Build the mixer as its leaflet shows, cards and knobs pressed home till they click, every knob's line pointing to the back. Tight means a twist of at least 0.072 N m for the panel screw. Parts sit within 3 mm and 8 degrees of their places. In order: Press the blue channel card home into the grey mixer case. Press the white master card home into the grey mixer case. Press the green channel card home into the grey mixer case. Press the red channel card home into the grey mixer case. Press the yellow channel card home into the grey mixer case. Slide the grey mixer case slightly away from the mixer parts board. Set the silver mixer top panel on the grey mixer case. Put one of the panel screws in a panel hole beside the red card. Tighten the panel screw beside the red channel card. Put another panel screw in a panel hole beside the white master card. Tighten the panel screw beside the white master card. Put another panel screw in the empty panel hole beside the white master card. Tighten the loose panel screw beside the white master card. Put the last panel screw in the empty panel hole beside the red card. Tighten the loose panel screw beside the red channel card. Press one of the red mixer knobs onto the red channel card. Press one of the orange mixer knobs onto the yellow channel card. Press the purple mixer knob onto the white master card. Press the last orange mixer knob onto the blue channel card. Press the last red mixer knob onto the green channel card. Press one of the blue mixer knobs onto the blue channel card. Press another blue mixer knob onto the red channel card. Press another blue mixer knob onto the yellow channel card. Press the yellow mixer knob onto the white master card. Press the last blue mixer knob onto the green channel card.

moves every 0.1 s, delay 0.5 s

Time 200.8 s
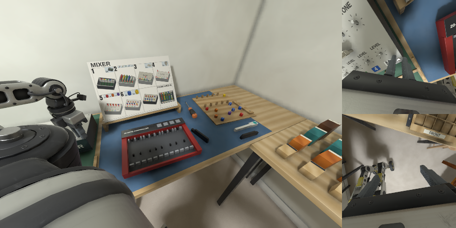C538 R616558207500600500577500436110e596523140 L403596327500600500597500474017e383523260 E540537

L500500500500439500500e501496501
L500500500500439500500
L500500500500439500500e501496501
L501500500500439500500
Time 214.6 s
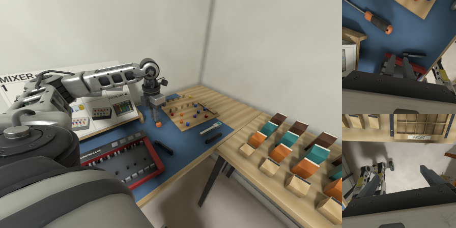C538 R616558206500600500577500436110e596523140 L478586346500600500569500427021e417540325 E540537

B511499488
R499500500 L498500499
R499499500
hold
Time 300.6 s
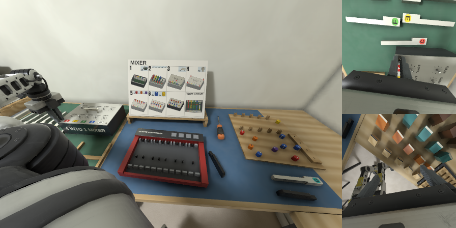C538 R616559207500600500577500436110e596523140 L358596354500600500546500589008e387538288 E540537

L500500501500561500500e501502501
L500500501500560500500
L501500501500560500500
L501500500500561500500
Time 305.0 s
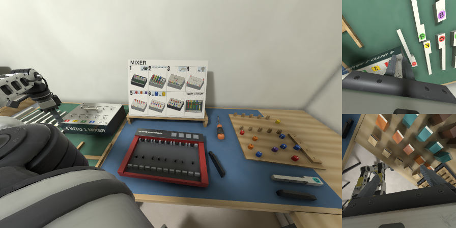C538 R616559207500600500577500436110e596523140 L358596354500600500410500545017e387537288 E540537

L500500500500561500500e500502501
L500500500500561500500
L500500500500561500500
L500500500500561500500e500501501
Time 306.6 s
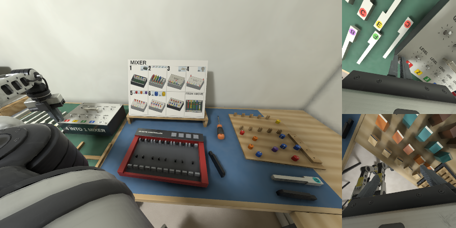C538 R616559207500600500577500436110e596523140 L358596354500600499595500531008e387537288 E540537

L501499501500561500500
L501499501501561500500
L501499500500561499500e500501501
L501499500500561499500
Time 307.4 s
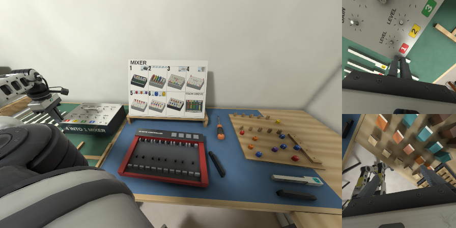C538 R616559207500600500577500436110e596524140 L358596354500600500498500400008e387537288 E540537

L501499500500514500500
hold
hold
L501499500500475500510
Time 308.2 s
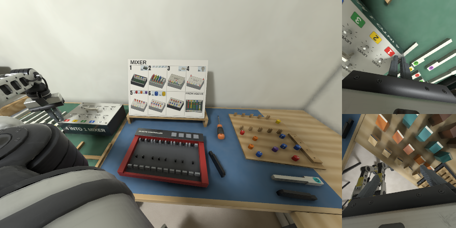C538 R616559207500600500577500436110e596524140 L358596354500600500415500447008e387537288 E540537

L500500500500439500500
L500500500500439500500
L500500500500440500500
L500500500500440500500e500501500
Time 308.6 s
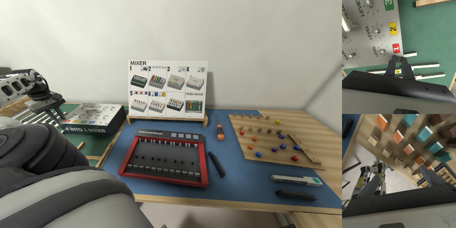C538 R616560207500600500577500436110e596523140 L358597354500600500479500402017e387538288 E540537

L500500500500439500500
L500500500500439500500
L500500500500439500500e500500501
L500500500500439500500
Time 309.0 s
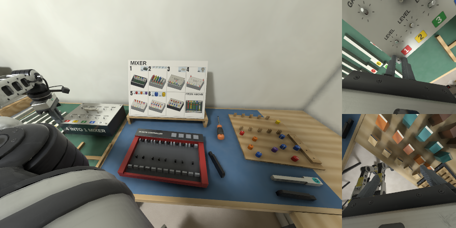C538 R616560207500600500577500436110e596523140 L358597354500600500563500422017e387538288 E540537

L500500500500439500500e500502500
L500500500500440500500
L500501500500440500500
L500500500500439501500e500501499
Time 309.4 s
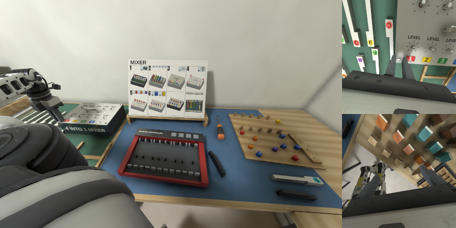C538 R616559207500600500577500436110e596524140 L358596354500600500600500500017e387537288 E540537

L500500500500439500500
L500500500500439500500
L500500500499439500500e501500502
L500500500500440500500
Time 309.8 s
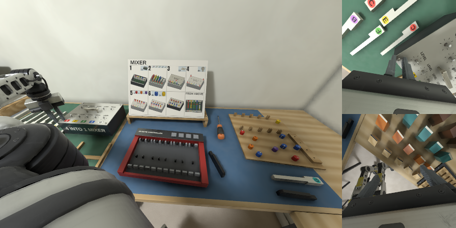C538 R616559207500600500577500436110e596524140 L358596354500600500563500578017e387537288 E540537

L500500500500439500500
L500500499500439500500e500501500
L500500500500439500500
L500501500500439500500
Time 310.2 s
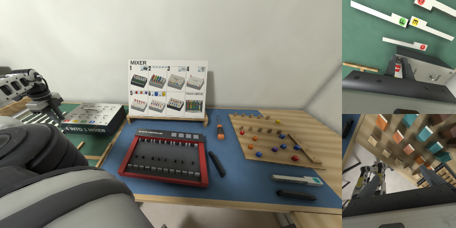C538 R616559207500600500577500436110e596523140 L358597354500600500490500599017e387538288 E540537

L500500500500448500483e500501500
L500500500500489500500
L500500500500533500500
L500500500500556500500
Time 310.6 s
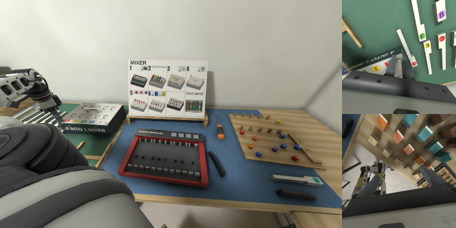C538 R616559207500600500577500436110e596524140 L358597354500600500416500554017e387538288 E540537

L500500500500561500500e500501502
L500500500500561500500
L500500500500561500500
L500500500500561500500e500501501
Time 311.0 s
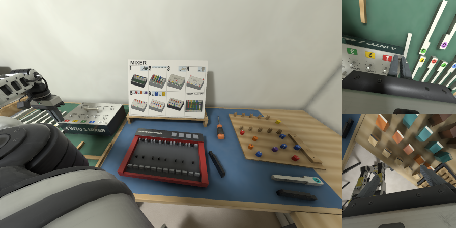C538 R616559207500600500577500436110e596524140 L358596354500600500401500516008e387538288 E540537

L500500500500561500500
L500500500500561500500
L500500500500561500500e500501501
Re499497499 L500500500500561500500
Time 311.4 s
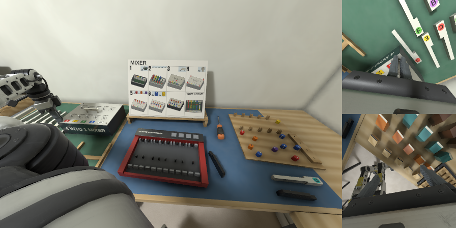C538 R616559207500600500577500436110e596524140 L358597354500600500460500592008e387537288 E540537

L500500500500561500500e500502500
L500500500500560500500
L500500501500560500500
L500500501500561500500e500500502
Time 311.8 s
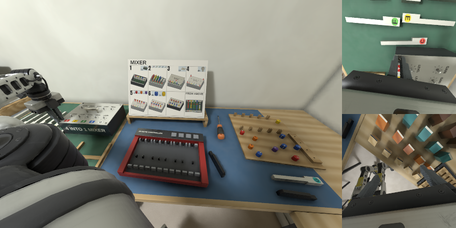C538 R616559207500600500577500436110e596524140 L358596354500600500536500593008e387537288 E540537

L500500501500561500500
L500500501500561500500
L501500501500561500500e501502499
L501500501500561500500
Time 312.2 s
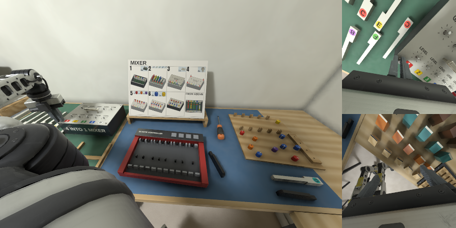C538 R616559207500600500577500436110e596523140 L358597354500600500595500531008e387538288 E540537

L501500500500561499500
L501500500500561499500e500500501
L501500500500561500500
L501500500500561500500e500503499
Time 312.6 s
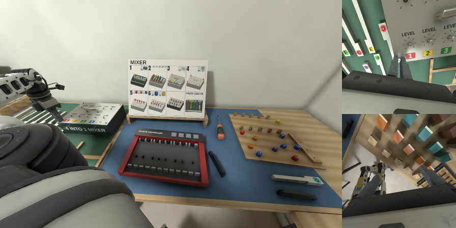C538 R616559207500600500577500436110e596524140 L358596354500600500577500436008e387538288 E540537

L501500500500561500500
L501500500500561499500
L501500500499557499500
L501500500500536500500
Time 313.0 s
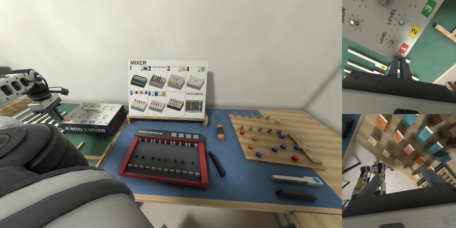C538 R616559207500600500577500436110e596523140 L358597354500600500498500400008e387538287 E540537

L501500500500513500500
hold
hold
L501500500500477500510e500504500
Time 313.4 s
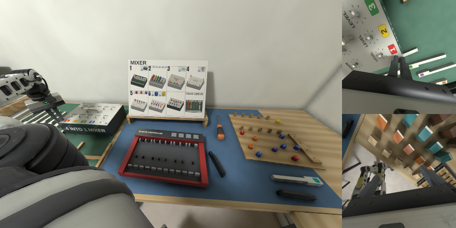C538 R616559207500600500577500436110e596523140 L358597354500600500429500430008e387538287 E540537

L501500500500454500509
L500500500500443500500
L499500500500443500500e500500502
L499500500500443500500
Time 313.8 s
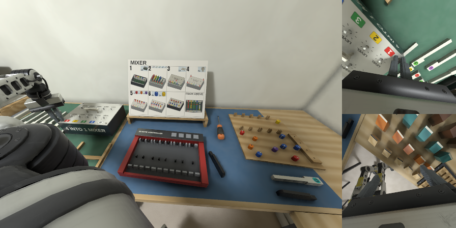C538 R616559207500600500577500436110e596523140 L358597354500600500416500446008e387537288 E540537

L500500500500443500500
L500500499500443500500e500501499
L500500500500443500500
L500500500500443500500
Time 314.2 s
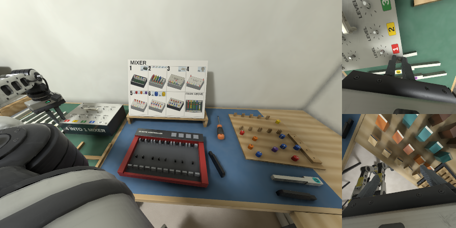C538 R616559207500600500577500436110e596524140 L358596354500600500474500403017e387538288 E540537

L500500500500443500500e500501500
L500500500500443500500
L499500500500443500500
L500500500500443500500e500501500
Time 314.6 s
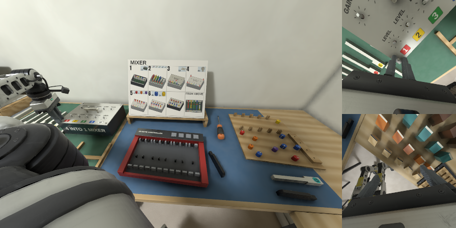C538 R616559207500600500577500436110e596524140 L358596354500600500545500411017e387538288 E540537

L501500500500443500500
L500500500500443500500
L499500500500443500500e500501501
L500500500500443500500
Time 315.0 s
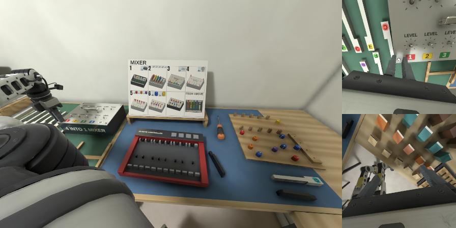C538 R616559207500600500577500436110e596524140 L358596354500600500597500474017e387538288 E540537

L501500500500443500500
L500500500499443500500e501501501
L500500500499443500500
L500500500500443500500
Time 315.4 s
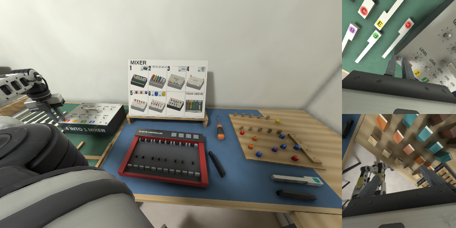C538 R616559207500600500577500436110e596524140 L358596354500600500584500554017e387537288 E540537

L500500500500443501500e500500499
L500500500500443500500
L500500500500443500500
L499500499500443500500e500501499
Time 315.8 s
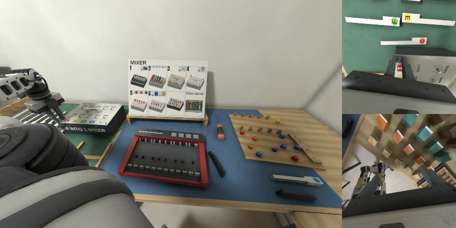C538 R616559207500600500577500436110e596524140 L358596354501600500505500600017e387538288 E540537

L500500500500451500483
L500501500500490500500
L500501500500532500500
L500501500500553500500e500501500
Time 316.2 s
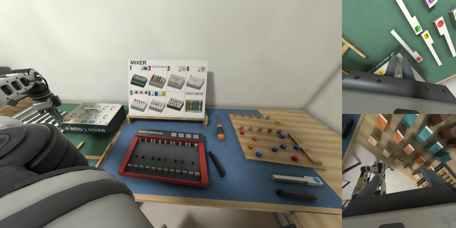C538 R616559207500600500577500436110e596524140 L358596354500600500429500571017e387537288 E540537

L500501500500558500500
L500501500500558500500
L500501500500558500500e500502501
L500501500500558500500
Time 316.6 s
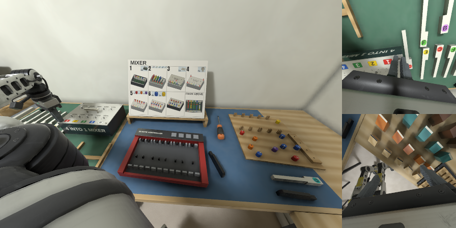C538 R616559207500600500577500436110e596524140 L358596354500600500418500557008e387537288 E540537

L500501500500558500500
L500500500500558500500e500501501
L500500500500558500500
L500500500500557500500
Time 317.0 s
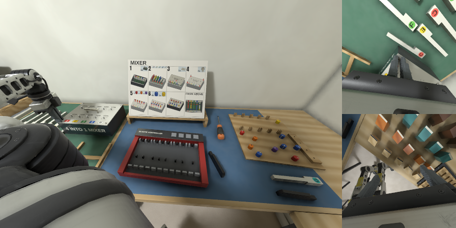C538 R616559207500600500577500436110e596523140 L358597354500600500478500598008e387537288 E540537

L500500500500557500500e500500502
L500500500500558500500
L500500501500558500500
L500500501500558500500e501502500
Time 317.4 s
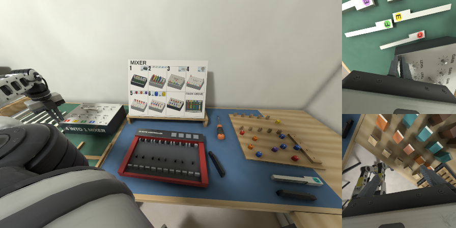C538 R616559207500600500577500436110e596524140 L358596354500600500567500574008e387538288 E540537

L500500501500558500500
L501500500500558500500
L501500500500557500500
L501500500500557499500e500501501
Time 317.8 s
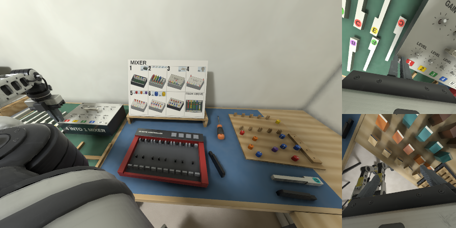C538 R616559207500600500577500436110e596524140 L358596354500600500600500509008e387538288 E540537

L500500500500558499500
L500500500500558500500
L500500500500554500500e501502499
L500500500500535500500
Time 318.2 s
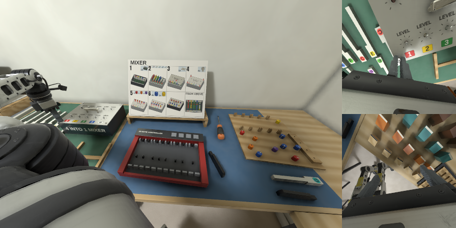C538 R616559207500600500577500436110e596524140 L358596354499600500566500425008e387537288 E540537

L500500500500514500500
hold
hold
L500500501500521500500
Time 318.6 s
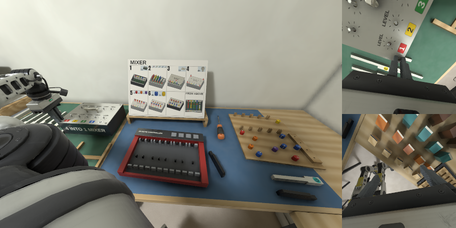C538 R616559207500600500577500436110e596524140 L358596354500600500498500400009e387537288 E540537

L500500501500543500500
L500500501500553500500e500500501
L500500500500550499500
L500500500500532499500
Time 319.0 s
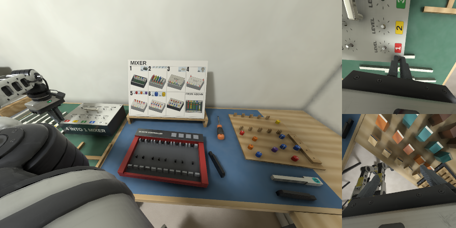C538 R616559207500600500577500436110e596523140 L358597354500600500477500403008e387538288 E540537

L500500500500513500500
hold
hold
L501500500500500500512
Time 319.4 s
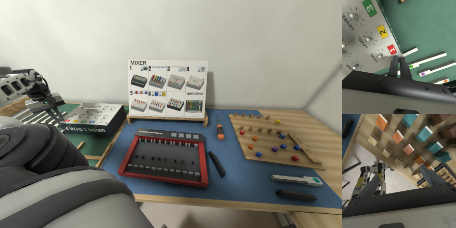C538 R616559207500600500577500436110e596524140 L358596354500600500422500438008e387538288 E540537

hold
L500498500
L499488500
L503477500500500500511
